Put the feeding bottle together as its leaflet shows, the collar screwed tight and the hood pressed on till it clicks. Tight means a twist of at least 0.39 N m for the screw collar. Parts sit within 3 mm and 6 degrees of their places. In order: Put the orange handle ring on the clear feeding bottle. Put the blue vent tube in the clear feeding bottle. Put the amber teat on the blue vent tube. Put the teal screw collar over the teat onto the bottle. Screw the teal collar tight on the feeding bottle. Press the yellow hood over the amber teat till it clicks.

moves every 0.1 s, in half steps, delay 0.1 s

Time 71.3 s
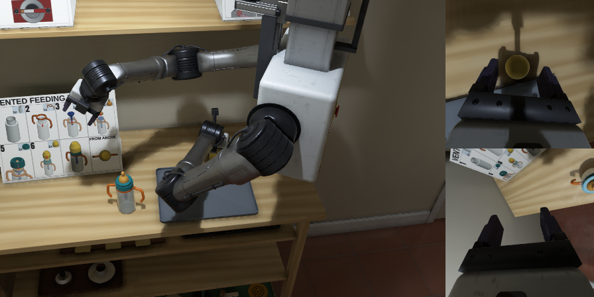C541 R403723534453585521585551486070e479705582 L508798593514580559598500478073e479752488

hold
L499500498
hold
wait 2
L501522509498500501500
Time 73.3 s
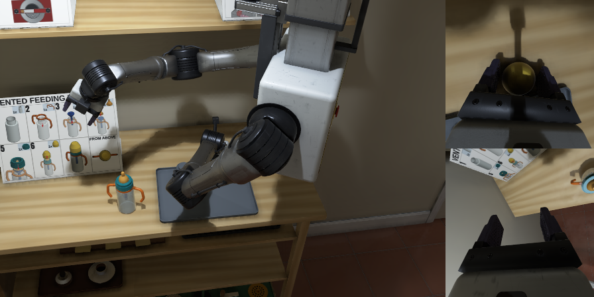C541 R403723534453585521585551486070e479705582 L509812597513580558598500478063e486754493

L500500500500500500460
L500500500500500500490
L500494500500500500490
L495466496498498501490
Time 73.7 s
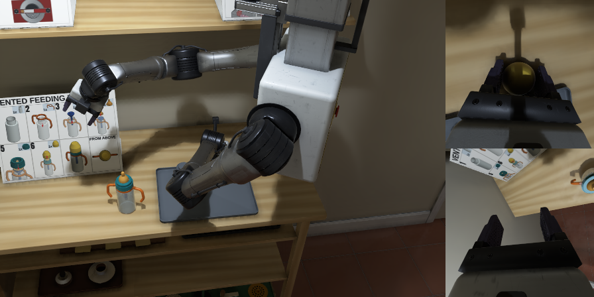C541 R403723534453585521585551486070e479705582 L509812597513580558598500478057e486754493

L489432491498494501500
L477408477497490499500
L465400463497486499500
L445410445497482499500e445478448
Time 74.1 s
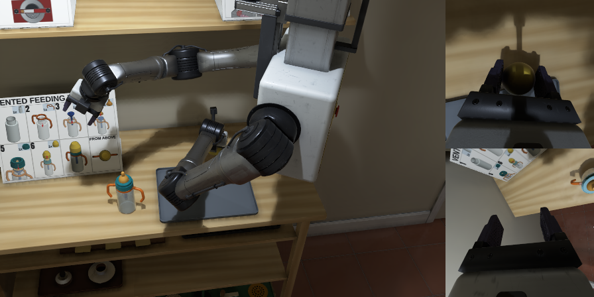C541 R403723534453585521585551486070e479705582 L506796594510581558599500483057e480752490

L429428430496478498500
L420446419494474499500
L416458414496472501500
L415464413498472501500
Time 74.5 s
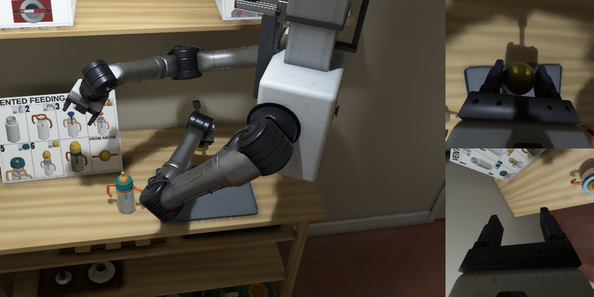C541 R403723534452585521585551486070e479705582 L491781578500582557600500500057e469748476

L413466412498474501500
L411468411498472501500
L413468412500472500500e475476411
L414470411502474499500e478472408
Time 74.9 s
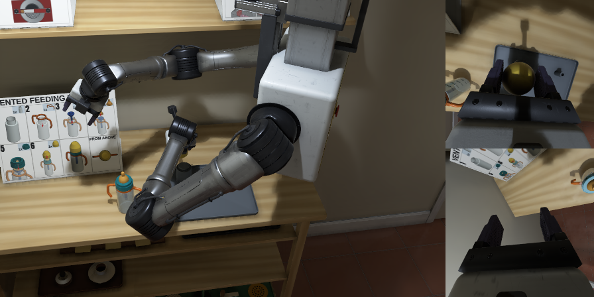C541 R403723534452585521585551486070e479705582 L472774559488583555598500521057e463745457

L411470411501474502500e486470410
L411472411501474502500e493468410
L414476411503474501500e499468411
L413484409504476502500e505468412
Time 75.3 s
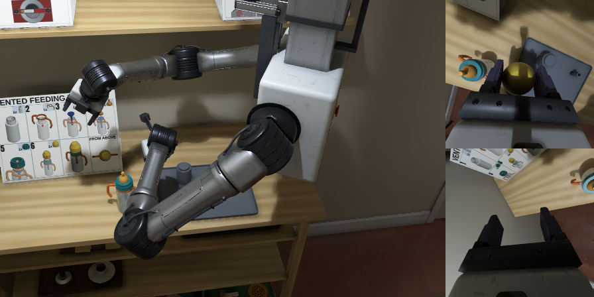C541 R403722534452585521585551486070e479705582 L453767540477582553592500539057e460739437

L415492413504478502500e508468417
L429500425504482502500
L448504446503488501500
L471504472
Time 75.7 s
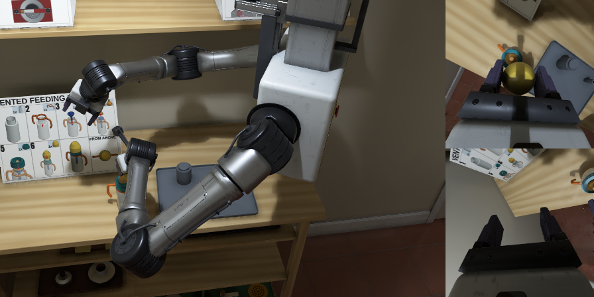C541 R403723534452585521585551486070e479705582 L437766523469580551585500553057e461732420

L489502491
hold
hold
hold
hold
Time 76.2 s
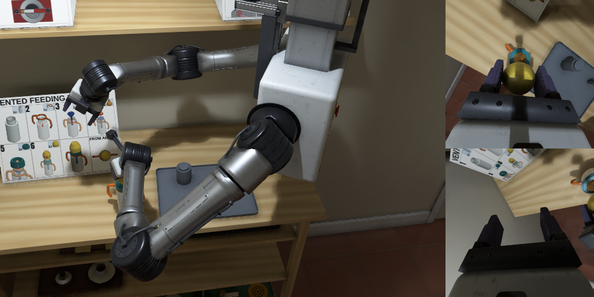C541 R403723534453585521585551486070e479705582 L434766521468580551584500554057e462731417

L492504520
L485510537
L480518545
L482526537
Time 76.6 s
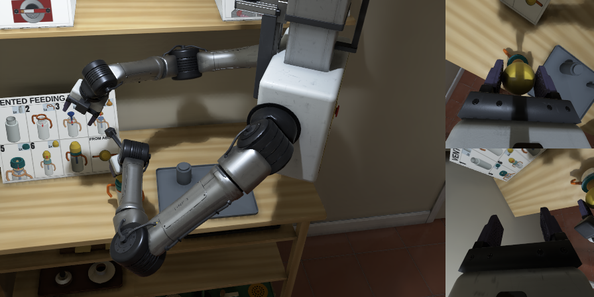C541 R403723534453585521585551486070e479705581 L432768526468580551584499554057e461732421

L490534521
L499538506
L502530499
L500518500
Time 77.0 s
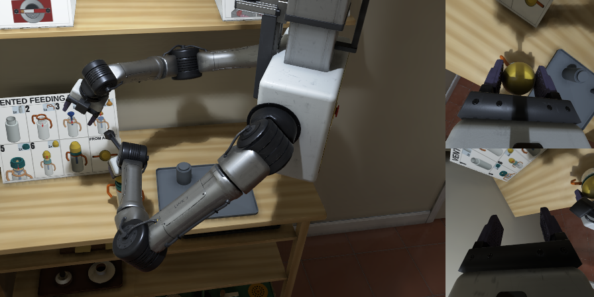C541 R403723534453585521585551486070e479705582 L430775530468580551584499554057e461736426

L500508500
hold
hold
hold
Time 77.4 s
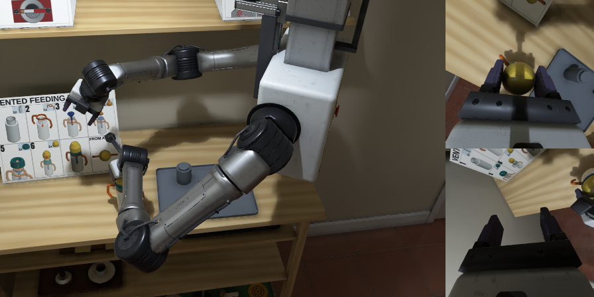C541 R403723534453585521585551486070e479705582 L431777530468580551584499554057e462737426

L498500501
hold
L498502501
L498506501
L500510500
L500510500
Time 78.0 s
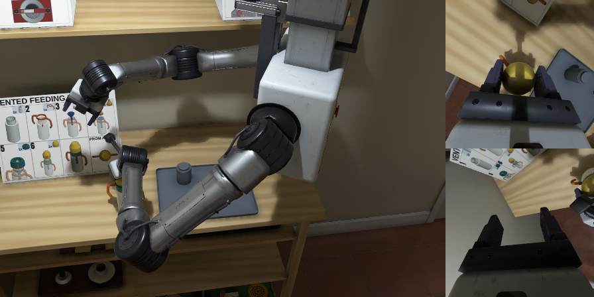C541 R403723534453585521585551486070e479705582 L430778530468580551584499554057e462737427

L500510500
L500510500
L500512500
L500512500
